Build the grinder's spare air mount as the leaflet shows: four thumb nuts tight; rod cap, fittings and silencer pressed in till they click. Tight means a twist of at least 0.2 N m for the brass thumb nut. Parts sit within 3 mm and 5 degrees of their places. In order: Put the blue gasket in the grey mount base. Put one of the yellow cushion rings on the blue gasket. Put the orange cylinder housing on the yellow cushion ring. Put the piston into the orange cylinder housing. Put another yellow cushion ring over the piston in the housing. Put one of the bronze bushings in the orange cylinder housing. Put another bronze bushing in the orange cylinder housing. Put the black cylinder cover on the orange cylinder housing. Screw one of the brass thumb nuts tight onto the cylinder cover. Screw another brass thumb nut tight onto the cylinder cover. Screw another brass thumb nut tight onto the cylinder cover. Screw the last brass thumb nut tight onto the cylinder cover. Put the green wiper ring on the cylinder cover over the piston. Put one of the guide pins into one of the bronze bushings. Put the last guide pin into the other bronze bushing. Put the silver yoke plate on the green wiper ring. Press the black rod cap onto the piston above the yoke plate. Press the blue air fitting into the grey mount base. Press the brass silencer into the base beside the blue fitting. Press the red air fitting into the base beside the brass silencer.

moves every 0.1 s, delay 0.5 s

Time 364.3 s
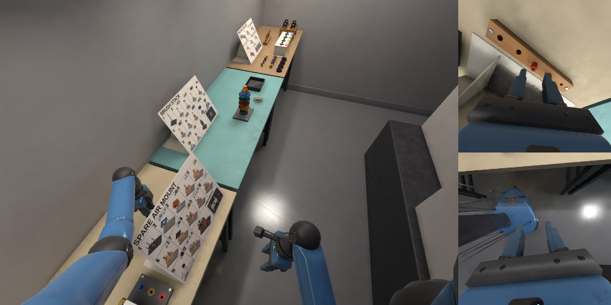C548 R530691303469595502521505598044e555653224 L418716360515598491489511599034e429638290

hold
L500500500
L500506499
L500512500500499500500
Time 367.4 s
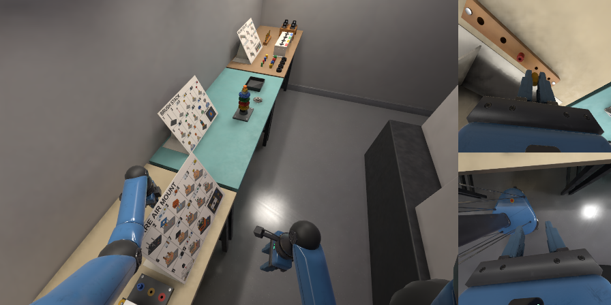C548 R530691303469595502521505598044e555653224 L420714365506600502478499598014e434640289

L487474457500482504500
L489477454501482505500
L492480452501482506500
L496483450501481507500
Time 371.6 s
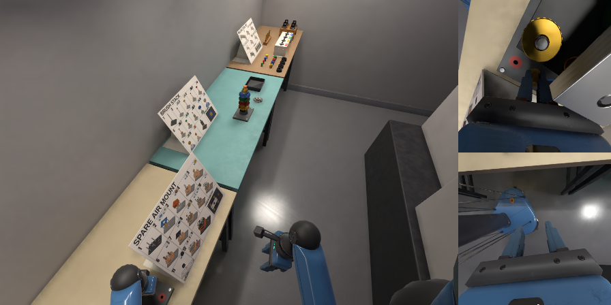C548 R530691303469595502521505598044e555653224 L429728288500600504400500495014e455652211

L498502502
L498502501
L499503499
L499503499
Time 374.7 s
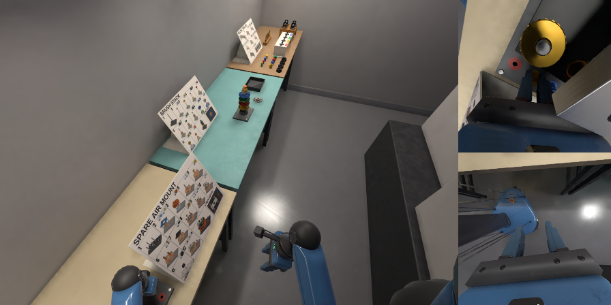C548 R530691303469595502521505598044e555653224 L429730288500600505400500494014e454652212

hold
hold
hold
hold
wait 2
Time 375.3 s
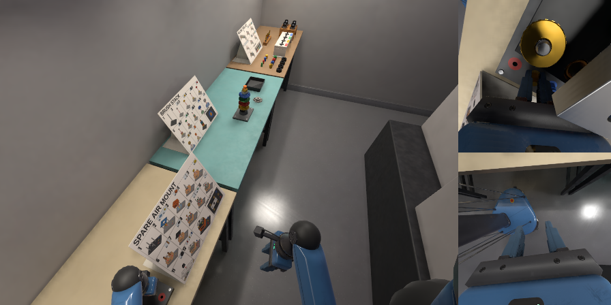C548 R530691303469595502521505598044e555653224 L429730288499600505400500494014e454652211

L500490500
L500478501500500500506
L500468501
L498460500499498501500
L494453499499494503500
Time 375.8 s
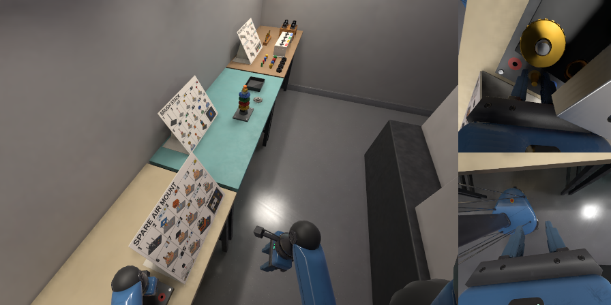C548 R530691303469595502521505598044e555653224 L429730288500600505400500494028e454652211

L491449500499490506500
L485449501500484508500
L479451504501478508500
L476459509503473506500
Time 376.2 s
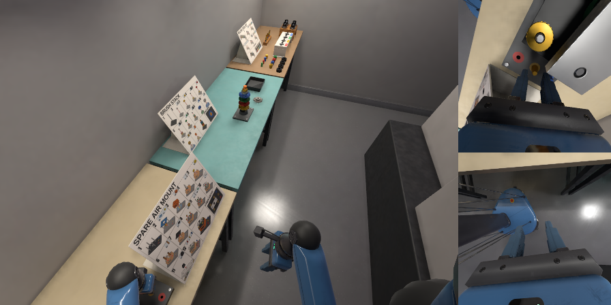C548 R530691303469595502521505598044e555653224 L429719288499600505400500494028e455652210

L474467514505469504500
L475478519507468499500
L477487523508469495500
L481496526508471491500
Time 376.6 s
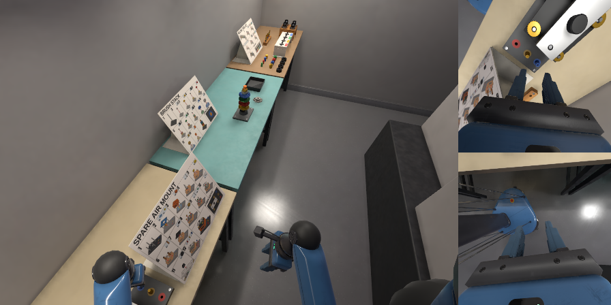C548 R530691303469595502521505598044e555653224 L424697288489599504404490475034e454652210

L486502529508473487500
L490507532508474484500
L493510535507474482500
L496513536506475481500
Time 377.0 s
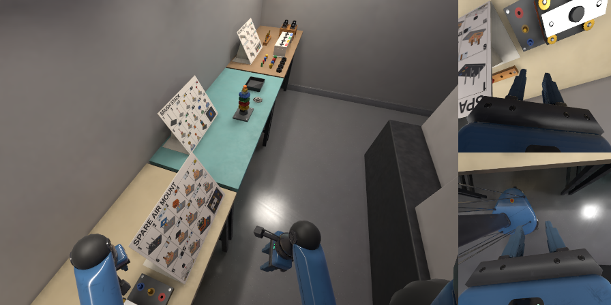C548 R530691303469595502521505598044e555653224 L413684295486599506425493434034e452655221

L500515537505477479500
L503518539504478478500
L506520540503478477500
L509522541502478477500
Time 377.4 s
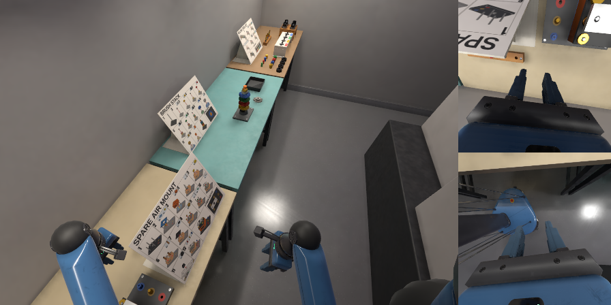C548 R530691303469595502521505598044e555653224 L407686308503599515460515409034e447657235

L512524542500478477500
L515527542499479477500
L516529541498480477500
L517530538497481480500
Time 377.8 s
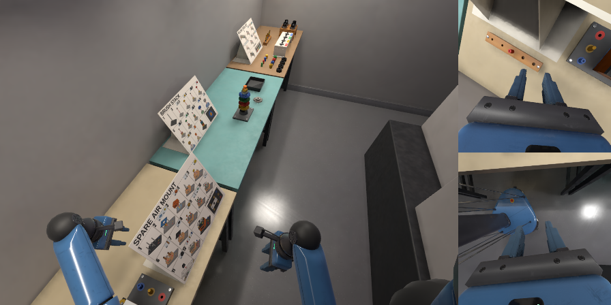C548 R530691303469595502521505598044e555653224 L408693325527593526501527404034e439656246

L518530534496483484500
L514526523497488489500
L509520512498494494500
L504511504500497498500
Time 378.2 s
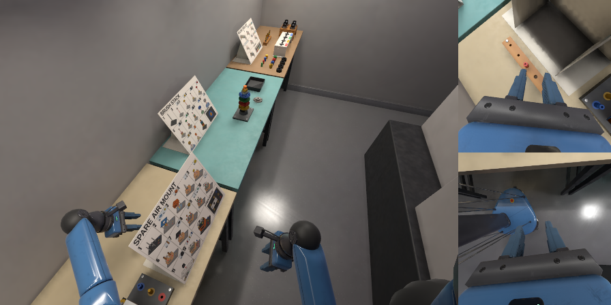C548 R530691303469595502521505598044e555653224 L413705344548579537541517410034e432654256

hold
L500501499500500501500
hold
L501501500
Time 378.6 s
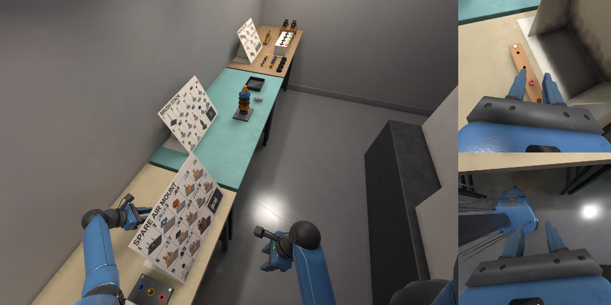C548 R530691303469595502521505598044e555653224 L419717357556570544562501421034e427650266

L500508500
L499516500
L498518500
L499517500
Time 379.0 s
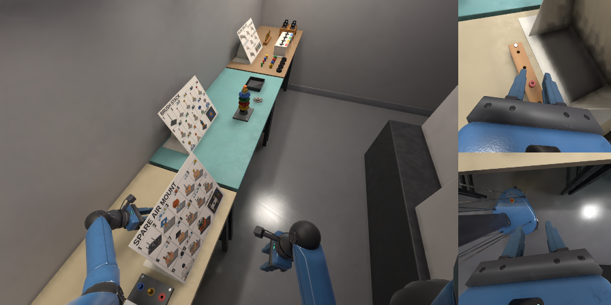C548 R530691303469595502521505598044e555653224 L420718358556570545563500422034e427650268

L500510500
hold
hold
L500499499499501500466
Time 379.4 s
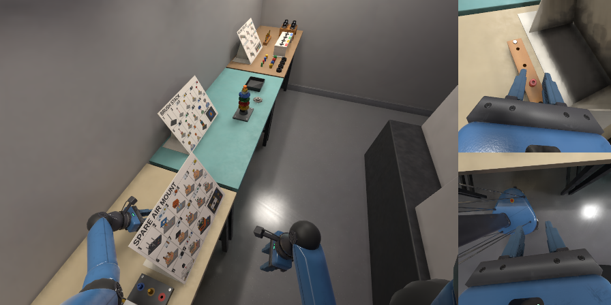C548 R530691303469595502521505598044e555653224 L419723358556570545563500422034e426649269

hold
L500500501500500500500
hold
hold
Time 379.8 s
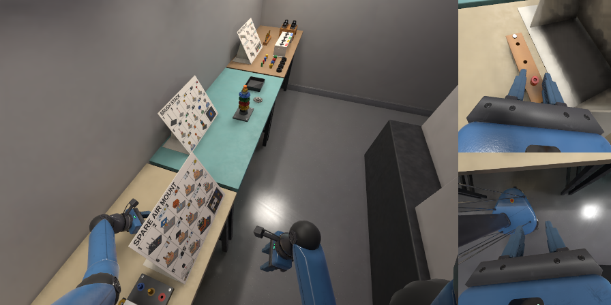C548 R530691303469595502521505598044e555653224 L419727357556570545563500422034e424647272

hold
hold
hold
hold
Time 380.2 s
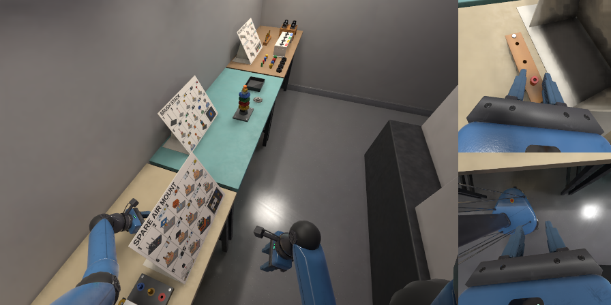C548 R530691303469595502521505598044e555653224 L420727357556570544562500422027e424647272

hold
L499490500
L499480498501501501500
L495472491503506506500
L492467482506512512500
L489466474508518517500
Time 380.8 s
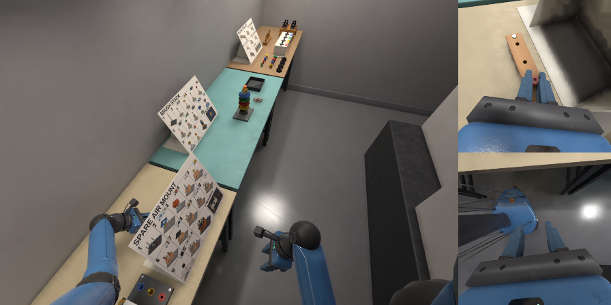C548 R530691303469595502521505598044e555653224 L419727358556570544562500422014e424647272

L488468469509522519500
L488471468508524520500
L489475469508524520500
L491477469507525520500
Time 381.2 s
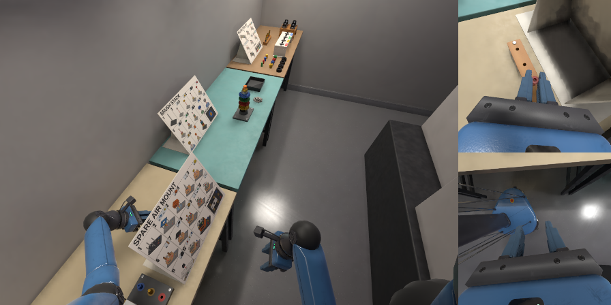C548 R530691303469595502521505598044e555653224 L418717355554572543557507418014e427650267

L492478469506526520500
L493480469505526519500
L495482470504526519500
L496483471503527519500
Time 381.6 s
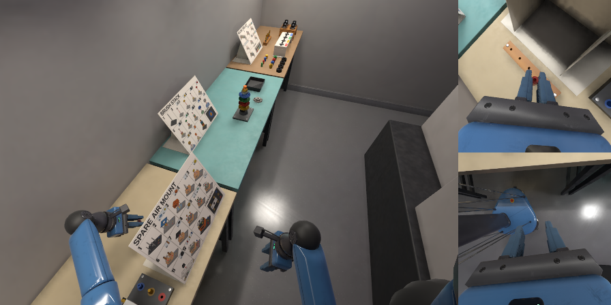C548 R530691303469595502521505598044e555653224 L412704342544582538522531407014e433654256

L498484471502527518500
L499487472501528518500
L500489474500528518500
L502491475499528518500
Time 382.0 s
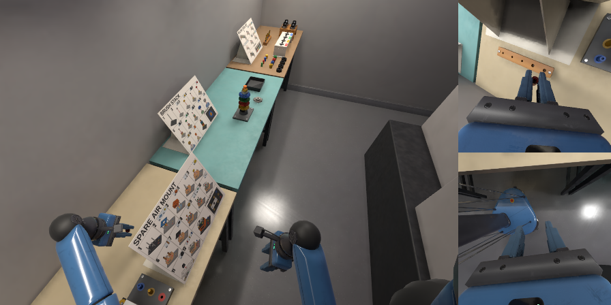C548 R530691303469595502521505598044e555653224 L409694328531590531476539411014e438656248

L504492476498528517500
L506494477497527517500
L506496478496527517500
L508499479494527516500
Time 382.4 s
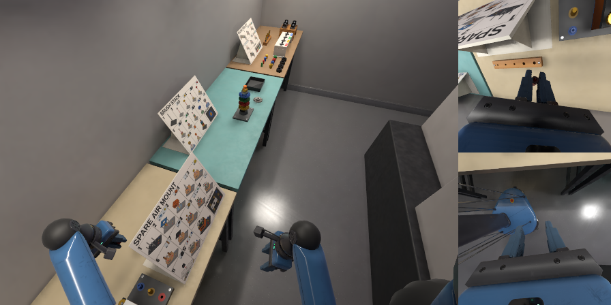C548 R530691303469595502521505598044e555653224 L408687316516596524433529432014e443657241

L509501480493527515500
L510503481492527515500
L512504483491527515500
L513507484489527515500
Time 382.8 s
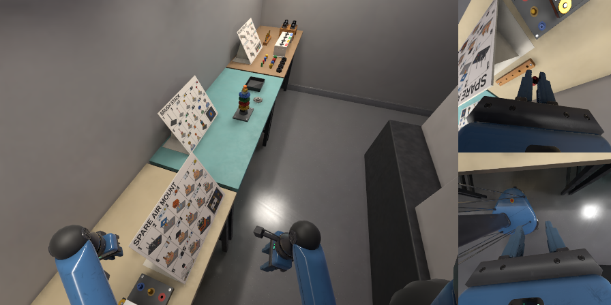C548 R530691303469595502521505598044e555653224 L410684305499598518406505466014e449656233

L514509485488526515500
L515512486487525514500
L515514487485525513500
L516516489484525512500
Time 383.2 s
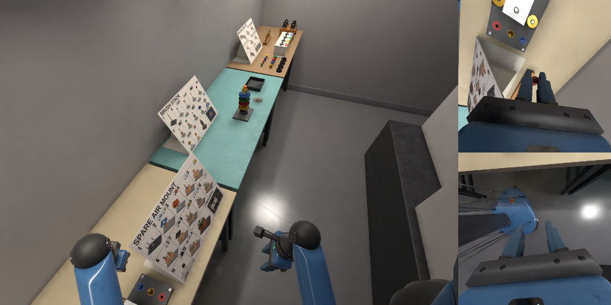C548 R530691303469595502521505598044e555653224 L414685297481598511402480508014e452655222

L517518490483524512500
L518521491481523512500
L519525492480522511500
L520529493479521511500
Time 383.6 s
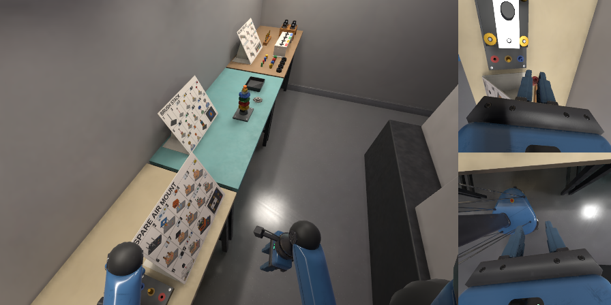C548 R530691303469595502521505598044e555653224 L420689290462593504421466550014e448653211

L520534494478520510500
L517539496480517508500
L514542497484513506500
L508535498491507502500
